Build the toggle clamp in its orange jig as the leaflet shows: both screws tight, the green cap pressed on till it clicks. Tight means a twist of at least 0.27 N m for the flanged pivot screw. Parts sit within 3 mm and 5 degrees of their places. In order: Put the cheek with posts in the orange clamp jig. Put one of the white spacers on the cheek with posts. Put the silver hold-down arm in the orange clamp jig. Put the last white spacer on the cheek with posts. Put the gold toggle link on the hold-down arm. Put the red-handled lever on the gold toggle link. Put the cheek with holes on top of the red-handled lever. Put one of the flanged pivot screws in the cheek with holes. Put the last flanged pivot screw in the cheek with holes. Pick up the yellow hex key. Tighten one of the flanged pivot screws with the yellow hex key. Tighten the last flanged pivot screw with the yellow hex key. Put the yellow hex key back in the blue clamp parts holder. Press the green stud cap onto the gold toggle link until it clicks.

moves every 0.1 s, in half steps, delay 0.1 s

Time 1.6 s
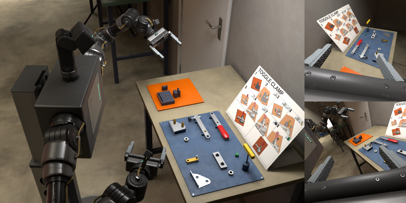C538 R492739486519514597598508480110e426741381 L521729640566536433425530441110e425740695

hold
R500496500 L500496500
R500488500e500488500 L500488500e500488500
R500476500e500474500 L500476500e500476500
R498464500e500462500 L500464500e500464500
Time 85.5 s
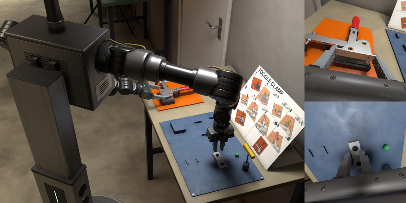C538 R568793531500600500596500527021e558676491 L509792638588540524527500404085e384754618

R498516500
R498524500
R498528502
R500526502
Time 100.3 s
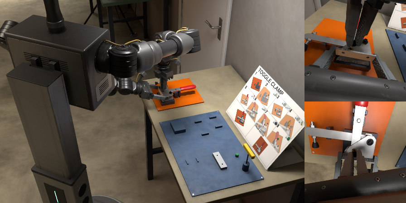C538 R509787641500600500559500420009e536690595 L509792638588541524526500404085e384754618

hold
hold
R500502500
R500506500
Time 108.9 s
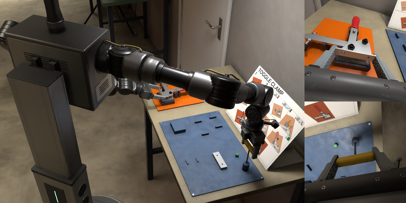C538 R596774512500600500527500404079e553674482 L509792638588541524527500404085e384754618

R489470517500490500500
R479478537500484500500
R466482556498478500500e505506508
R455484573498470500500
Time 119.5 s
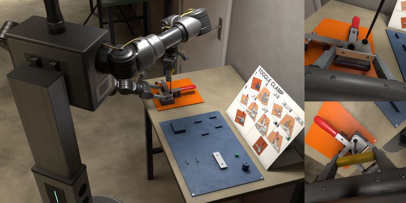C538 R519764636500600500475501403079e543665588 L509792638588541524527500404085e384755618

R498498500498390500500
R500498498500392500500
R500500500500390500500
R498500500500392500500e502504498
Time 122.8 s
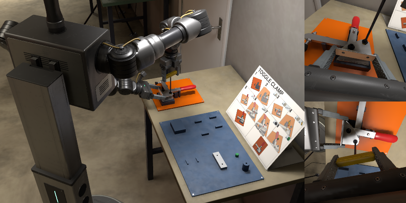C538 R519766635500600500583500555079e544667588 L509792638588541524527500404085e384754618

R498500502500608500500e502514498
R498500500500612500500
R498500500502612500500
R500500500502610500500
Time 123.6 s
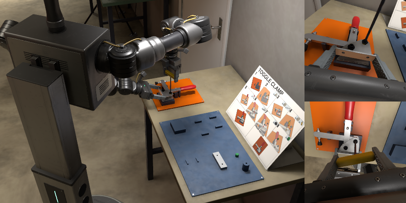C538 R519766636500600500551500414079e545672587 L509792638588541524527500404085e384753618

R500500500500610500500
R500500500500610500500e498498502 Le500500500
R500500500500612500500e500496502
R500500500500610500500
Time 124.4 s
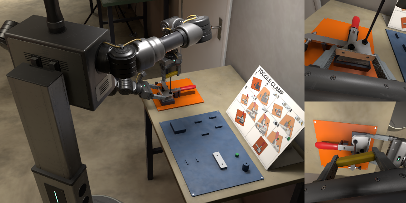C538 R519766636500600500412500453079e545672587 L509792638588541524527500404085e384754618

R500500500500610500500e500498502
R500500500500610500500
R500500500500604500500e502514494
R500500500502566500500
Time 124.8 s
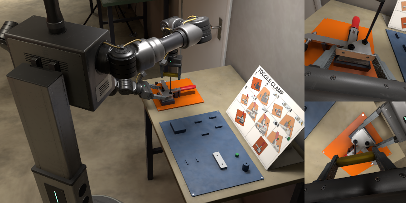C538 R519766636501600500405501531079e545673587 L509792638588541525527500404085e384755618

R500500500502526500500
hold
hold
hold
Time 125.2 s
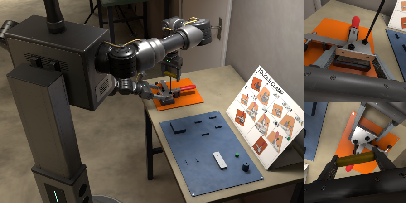C538 R519766635500600500418500557079e546675586 L509792638588541524527500404085e384754618

hold
R500490500500484500500
R498482500500464500500e498468504 Le500500498
R498484500500434498500e493458508
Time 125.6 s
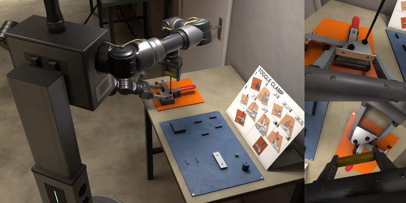C538 R519765636500600500416500553079e546674586 L509792638588541524527500404085e384754618

R498494502500408498500e491466509
R498500502498396500500
R500500502498394500500
R500498500500392500500
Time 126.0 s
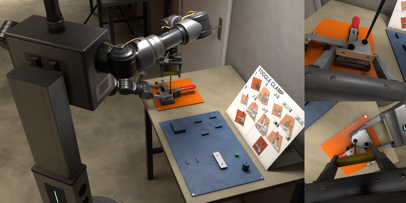C538 R519764636501600500400501496079e544667588 L509792638588541524527500404085e384754617

R498498500500390500500
R498498500500392500500
R498500500500392500500
R500500500500392498500
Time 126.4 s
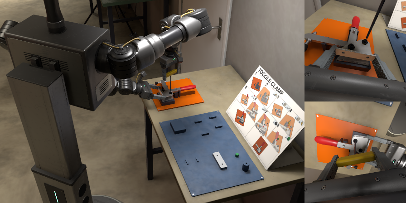C538 R519763636500600500432500426079e543664588 L509792638588541524527500404085e384754618

R498498500500392498500e487476511
R498498500498392500500
R498498500498390500500
R500500500500392500500e500502500
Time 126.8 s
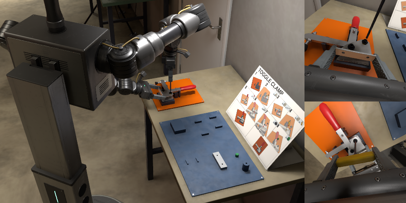C538 R519763636501600500505500400079e541660590 L509792638588541524527500404085e384754617

R500500498500392500500
R500500498500392500500e500502500
R498500500500390500500e502506498
R498500500500392500500
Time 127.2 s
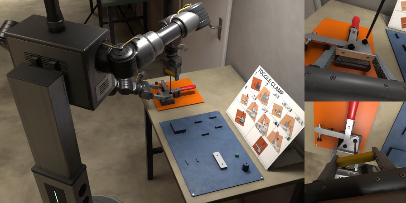C538 R519764635500600500575500434079e541660590 L509792638588541524527500404085e384754617

R500500498500392500500e500504500
R500498500500390500500
R500498500500392500500e500500500
R500498500500392500500e502504498
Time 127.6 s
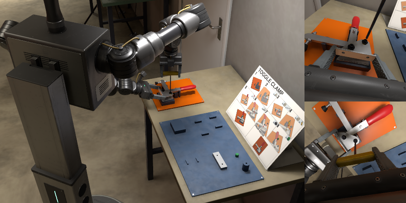C538 R519764635500600500600500507079e542660589 L509792638588541524527500404085e384754617

R500500500500392500500
R500500500500392498500e500502500
R500498500500392498500
R500500500498390500500e500500500
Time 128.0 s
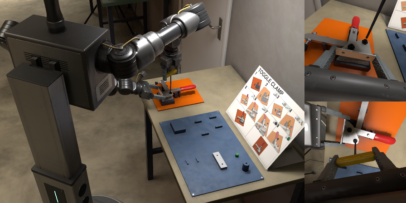C538 R519764635500600500565500576079e542660589 L509792638588541524527500404085e384754617

R500500500498398500500e502502498
R500500500500434500500
hold
hold
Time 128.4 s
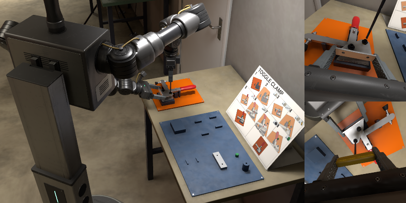C538 R519764635500600500504500600079e542660589 L509792638588541524527500404085e384754618

R498498500500500500500
R498500500
R500506502
R500510500
R498512500
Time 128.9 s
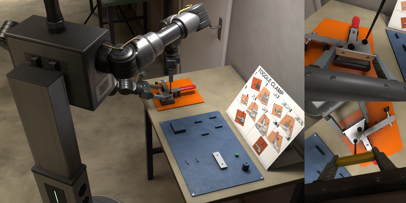C538 R519764635500600500502500600079e542660589 L509792638588541524527500404085e384754618

R498510500
R500504500500506500500
R500500500500518500500
R498500500500552500500
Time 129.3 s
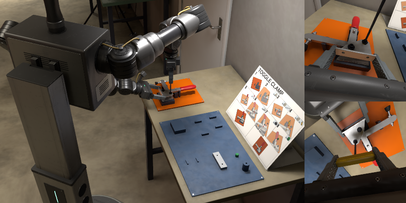C538 R519766635500600500504500600079e542662590 L509792638588541524527500404085e384754618

R498500500500588500500
R498500500500606500500
R498500500500610500500
R500500500500612502500
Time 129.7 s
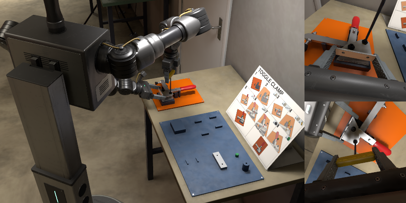C538 R519766635501600500555500584079e543665589 L509792638588541524527500404085e384754618

R500500500502610502500
R498500500502610500500e504514494
R498500500500610500500
R498500502500610500500
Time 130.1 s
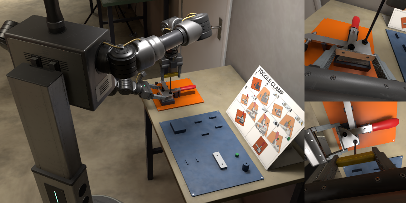C538 R519766635500600500598500518079e544669587 L509792638588541524527500404085e384754618

R498500502500610500500
R498500500500612500500
R500500500500610500500e500500500 Le500498500
R500500500500612500500
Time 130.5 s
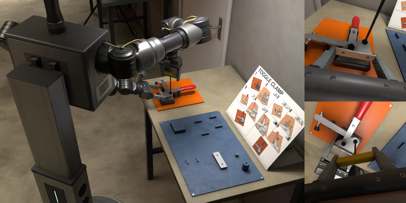C538 R519766635501600500581500441079e545674587 L509792638588541524527500404085e384755618

R498500502500610500500e498500502
R500500502500610500500e498494502
R500500502500610500500
R500500500500610500500e500498500
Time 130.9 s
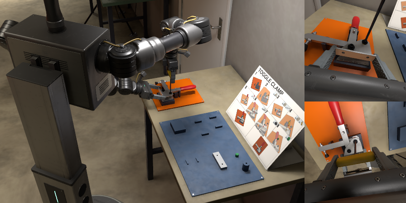C538 R519766636500600500513500401079e545673587 L509792638588541524526500404085e384753618

R500500500500608500500e500496500
R500500500500612500500
R500500500500612500500e500498500
R500500500500610500500
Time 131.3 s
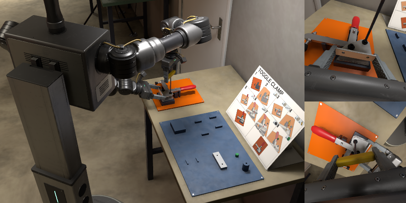C538 R519766636500600500438500422079e545673587 L509792638588541524527500404085e384755618

R500500500500610500500e500500500
R500500500500612500500e500496500
R500500500500610500500
R500500500500610500500e502510498
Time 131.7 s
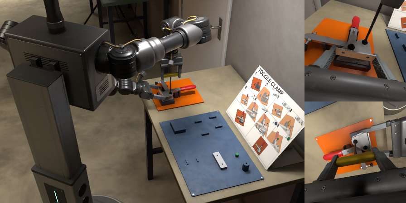C538 R519766636500600500400500492079e545673587 L509792638588541524527500404085e384754618

R500500498502602500500
R500500498502566500500
hold
hold
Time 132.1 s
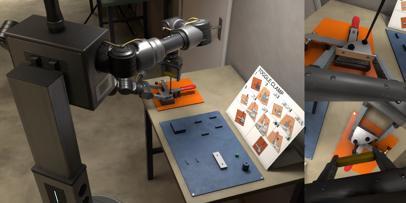C538 R519766635500600500417500556079e546675586 L509792638588541524527500404085e384754618

hold
R498490502500484500500
R498482502500464500500e496468506 Le500502500
R498484502500434500500e491454509
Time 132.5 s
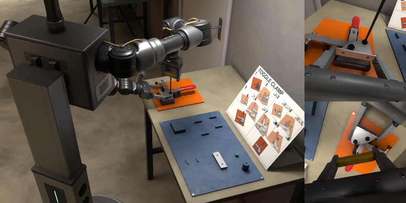C538 R519766635500600500416500554079e546675586 L509792638588541524527500404085e384754618

R498494500498408500500
R498498500498396500500
R500498500500392498500
R500500500500392500500
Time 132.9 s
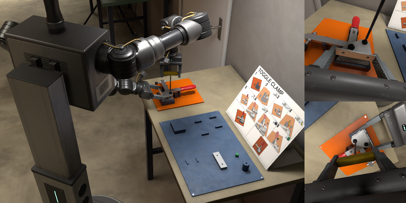C538 R519764636500600500400500497079e544668587 L509792638588541524527500404085e384754618

R498500500500392500500
R498498502500392500500
R498498500500392498500
R498500500500392500500e491478507
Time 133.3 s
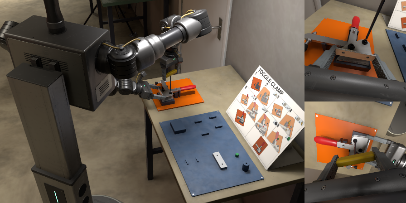C538 R519764636500600500432500426079e544665588 L509792638588541524527500404085e384754618

R500500500500392500500
R500498500500392500500
R498500500500392498500
R498498500500390498500
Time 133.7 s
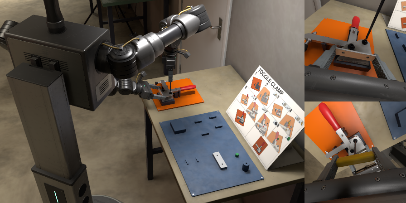C538 R519764636500600500504500400079e542661589 L509792638588541524527500404085e384754618

R498500500500392500500e500500500
R500500498500392500500
R500500498500392500500e502504498
R500498500500390500500
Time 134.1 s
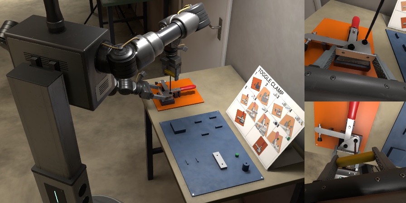C538 R519764636500600500574500433079e541660590 L509792638588541524527500404085e384754618

R500498500500392500500e500500500
R500498500500392500500e502506498
R500500500500390500500
R500500498500390498500e500504500
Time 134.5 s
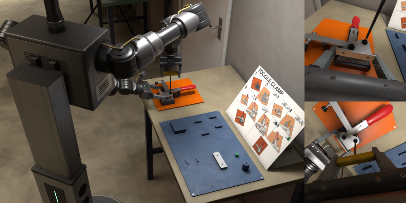C538 R519764635500600500600500506079e542660589 L509792638588541524527500404085e384754618

R500498500500392498500
R500500500498392500500e500506502
R500500500498390500500
R500500500500392500500e498498502
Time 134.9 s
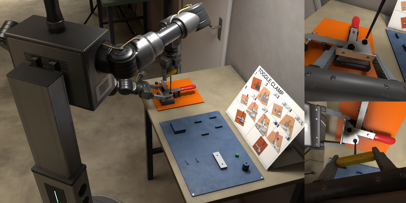C538 R519764635500600500565500576079e542660589 L509792638588541524527500404085e384754618

R500498500500398500500e500504500
R500500500500436500500
R500500500500474500500
hold
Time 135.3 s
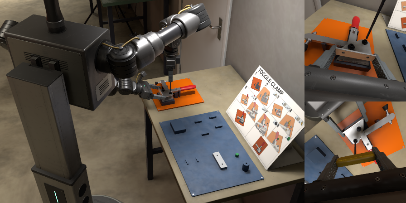C538 R519764635500600500504500600079e542660589 L509792638588541524527500404085e384754617

hold
R498504500
R498508500
R498510500
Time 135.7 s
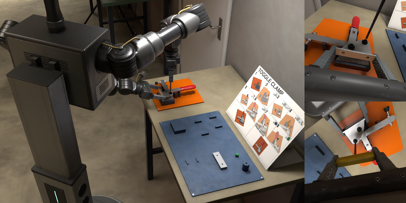C538 R519764635500600500502500600079e542661589 L509792638588541524527500404085e384754617

R500508502
R500506500500504500500
R498502500500518500500
R498500500500554500500
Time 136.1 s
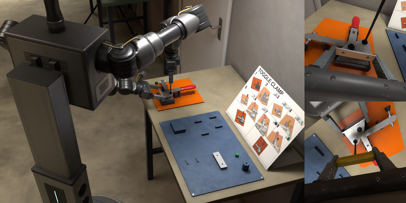C538 R519766635500600500503500600079e542662590 L509792638588541524527500404085e384754617

R498500500500588500500
R498500500502606500500
R498500500502610502500
R500500500502610502500
